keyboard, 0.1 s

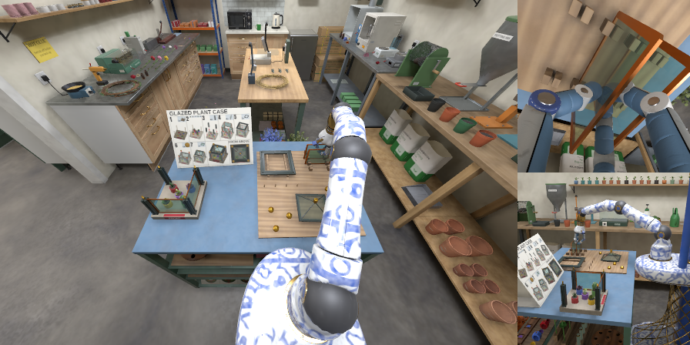R 329 606 680, -1 99 17, -3 -17 99, 1, tips 0 -11 146, 7 4 146, -5 4 146. Base. Head 0 49. Camera 1605, 0 75 66, 100 0 0

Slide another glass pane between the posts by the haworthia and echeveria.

> r1 z8
